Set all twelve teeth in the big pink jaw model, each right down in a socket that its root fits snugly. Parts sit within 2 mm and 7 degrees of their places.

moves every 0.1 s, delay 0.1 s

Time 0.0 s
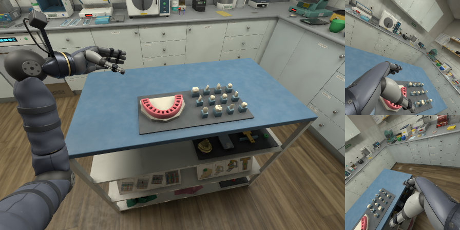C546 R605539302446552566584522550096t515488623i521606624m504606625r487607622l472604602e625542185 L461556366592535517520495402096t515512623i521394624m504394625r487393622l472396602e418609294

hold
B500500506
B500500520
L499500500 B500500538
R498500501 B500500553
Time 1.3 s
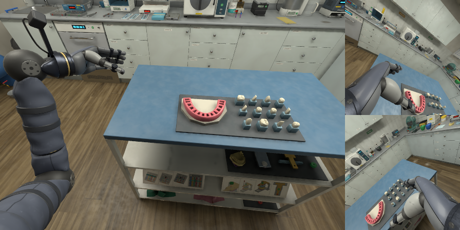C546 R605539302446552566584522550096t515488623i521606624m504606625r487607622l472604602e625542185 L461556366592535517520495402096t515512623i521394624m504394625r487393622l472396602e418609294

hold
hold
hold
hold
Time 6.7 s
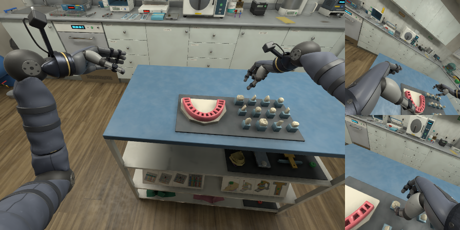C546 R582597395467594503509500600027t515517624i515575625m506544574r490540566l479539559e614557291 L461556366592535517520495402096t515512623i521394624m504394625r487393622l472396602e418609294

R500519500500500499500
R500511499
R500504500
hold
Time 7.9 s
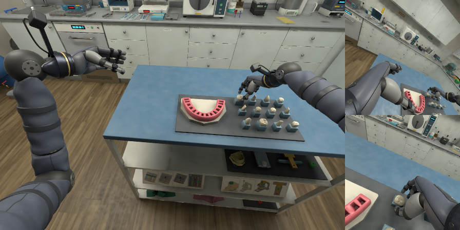C546 R582613396469595503510500600025t515519624i515574625m506544574r490540566l479539559e612563293 L461556366592535517520495402096t515512623i521394624m504394625r487393622l472396602e418609294

Rt500504500i500496500
R500501500t500504500i500496500
Rt500504500i500496500
Rt500504500i500496500
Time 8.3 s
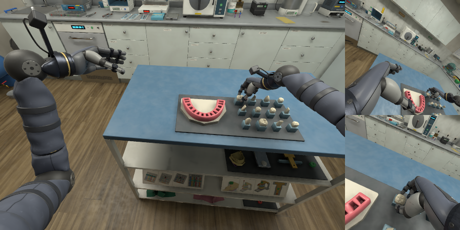C546 R582615397469595503510500600017t515524624i515569625m506544574r490540566l479539559e612565293 L461556366592535517520495402096t515512623i521394624m504394625r487393622l472396602e418609294

Rt500499500i500496500
Rt499500500i499500500
Rt500505499i500497499r500500499
Rt501511498i501493498m500500497r500500497l500500498
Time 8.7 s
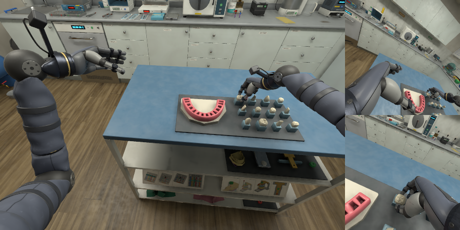C546 R582615397469595503510500600016t515525624i515567625m506544574r490540566l479539559e612565293 L461556366592535517520495402096t515512623i521394624m504394625r487393622l472396602e418609294

R500499499t501512497i501489497
R500494500m500500497r500500497l501500497
R500487500m500500497r500500497
R500476500m500500497l501501498
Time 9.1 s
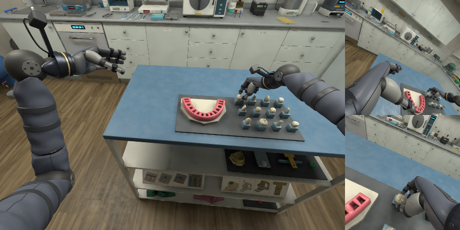C546 R582613397469595503510500600013t515527624i515567625m507544571r490540563l479539557e612564293 L461556366592535517520495402096t515512623i521394624m504394625r487393622l472396602e418609294

R499468499i502489497m500500497r500500497l500500498
R496464499501502500500m500500497l500500498
R493467499500504500500m500500497r500500497l500500498
R485474498500508500500t500507499i501493499m500500497r500501497l500501498e501484501
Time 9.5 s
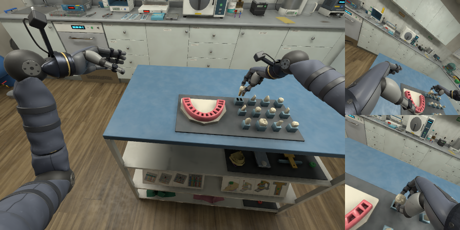C546 R581600396469595504512499599014t515527624i515566625m507544567r490540560l479540554e613559292 L461556366592535517520495402096t515512623i521394624m504394625r487393622l472396602e418609294

R477482497500513500500t500504499i501496499m500501498r500501498e499485503
R472491496500517500500r500502500
R468497495500519500500t500505499i500494499m500500501
R467499495500519500500t500507499i500493499r499502500
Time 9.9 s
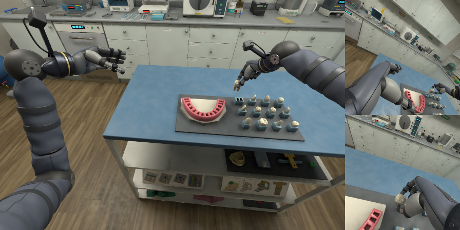C546 R571594395471595510531500595015t515526624i516567625m507545565r490541558l479540553e613554293 L461555366592535517520495402096t515512623i521394624m504394625r487393622l472396602e418609294

R467500496500519500500t501508498i501492498m500500499r499501499l500501499
R467499496500520500500t501509498i502491498r499501498
R466500496499520500500t501510498i502490498m500501498e475494518
R466500496499519500500t501511498
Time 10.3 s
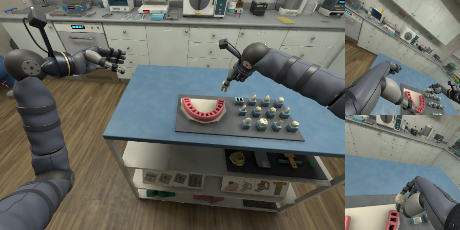C546 R557594394475595518557499582014t515526624i516566625m507544564r490543557l478541552e606552299 L461555366592535517520495402096t515512623i521394624m504394625r487393622l472396602e418609294

R467500496500519500500i501490497l500500499
R467499495500519500500i501489497m500500499
R467500495500520500500t501507499i501493498
R467500496500520500500t500504499i500496499m500500501l501500501
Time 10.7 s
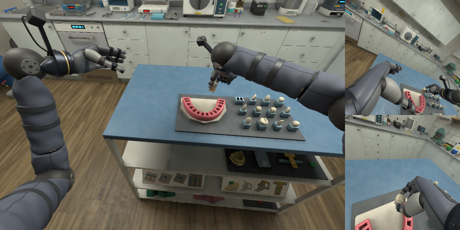C546 R543593392481595524578500563014t515526624i516566625m507545563r489543556l478541551e593550306 L461555366592535517520495402096t515512623i521394624m504394625r487393622l472396602e418608295

R466500496500519500500m500499502r500500501
R466500496500519500500m500499503r500499502l501499502e454497512
R467500496500519500500e451497510
R469500496500518500500e452497507
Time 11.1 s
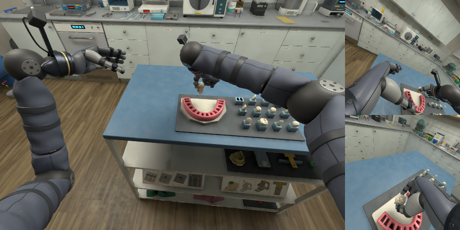C546 R529594390488595529593500538015t515526624i515567625m507544565r490542558l479541552e575551313 L461556366592535517520495402096t515512623i521394624m504394625r487393622l472396602e418609294

R472501496499516500500e454500503
R478499497500513500500
R485500498500509500500
R493500499
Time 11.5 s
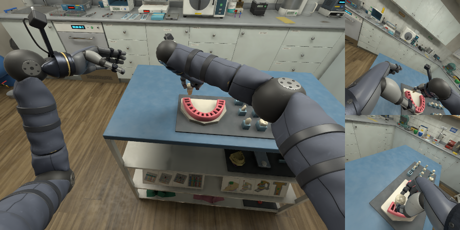C546 R519594389495595531599500517015t515526624i515567625m507544566r490542558l478540553e556551314 L461556366592535517520495402096t515512623i521394624m504394625r487393622l472396602e419609294

R498501499500501500500
hold
hold
R500499500500500500500
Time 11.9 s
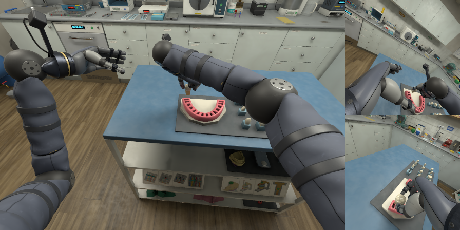C546 R518594389495595531599500515015t515526624i515567625m507544566r490542558l478540553e552551314 L461556366592535517520495402096t515512623i521394624m504394625r487393622l472396602e418609294

hold
R500500500
R501504500
R501509500
R501514500
R500517500
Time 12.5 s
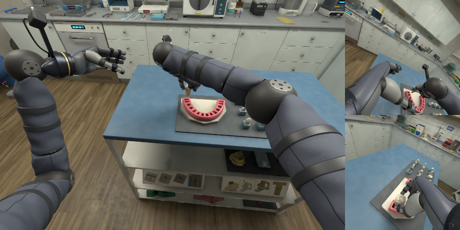C546 R518597389495595531599500515015t515526624i515567625m507544566r490542558l478540553e552553314 L461556366592535517520495402096t515512623i521394624m504394625r487393622l472396602e418609294

R500517500
R500515500
R500514499
R500513499
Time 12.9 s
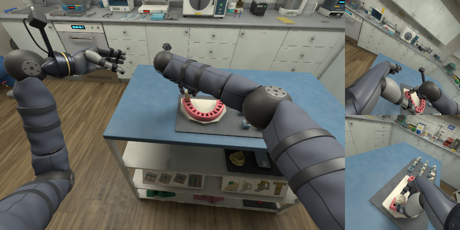C546 R518604389495595531599500515015t515526624i515567625m507544566r490542558l478540553e552557314 L461556366592535517520495402096t515512623i521394624m504394625r487393622l472396602e418609294

R500513500
R500513500t501504499i501497499m500500501r500500501l500500501
R500510500t500501500i500499500r500500501
R500506500t500499500i500501500m500500499r500500499l500500499
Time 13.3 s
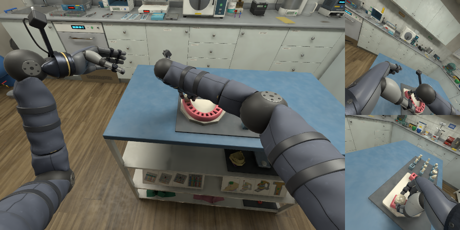C546 R518609389495595530599500515015t515526624i515567625m507544566r490542559l478540553e551560314 L461556366592535517520495402096t515512623i521394624m504394625r487393622l472396602e418609294

Rt500498500i500502500m500500499r500500499l500500499
Rt500496500i500503500
Rt500495500i500504500
Ri500504500m500500504r500500502l501499503
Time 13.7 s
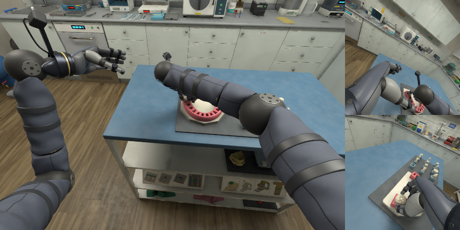C546 R518610389495595531599500515018t515524624i515569625m507544565r490542558l478540553e551560314 L461556366592535517520495402096t515512623i521394624m504394625r487393622l472396602e418609294

Ri500503500m500500506l501499504
R500497500m500500506r500497504l501499503
R500490500i500501500m499500505r500498504
R501481499l500500502
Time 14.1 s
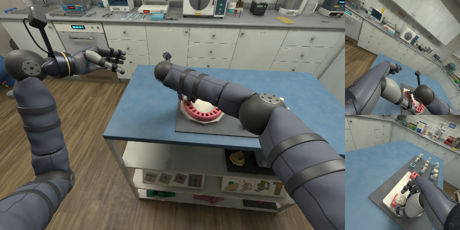C546 R518610389495595531599500515024t515520624i515573625m507544571r490540562l479539556e551559314 L461556366592535517520495402096t515512623i521394624m504394625r487393622l472396602e418609294

R502473499r500500502e504484502
R508473497501501500500t501503500i500498500m500500501r500501503l500500503e513483501
R517479494502501500500t501507499i501494499m500500499r500501501l501500501
R530488490503502501500t500501500i500499500m500500501r500501502l501500502
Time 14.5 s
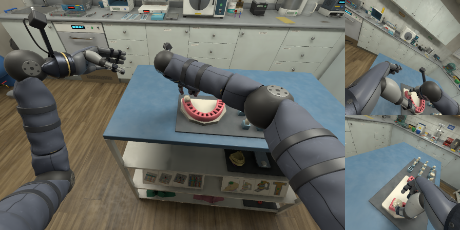C546 R519601388495595531599500514024t515520624i515574625m506543573r490540564l478539558e554555314 L461556366592535517520495402096t515512623i521394624m504394625r487393622l472396602e418609294

R543495486505503501500t500505499i500495499m500500499r500500499l501500500
R551500482506503501500t500499501i499500501m500500501r500500501l500500501e559502492
R554501481505503501500t500503500i500497500r500500499
R554501481505504500500t500499501i500501501r500500501
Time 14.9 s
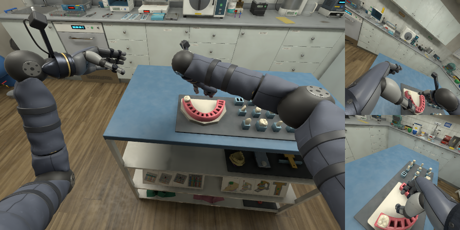C546 R538597382496592539599500510017t515524624i515570625m506543573r490540566l479539559e581554311 L461556366592535517520495402096t515512623i521394624m504394625r487393622l472396602e418609294

R554500481506504500500t500499500
R554501481506504500500e551502475
R554501481505504500500e547499473
R554501481505504500500e544501470
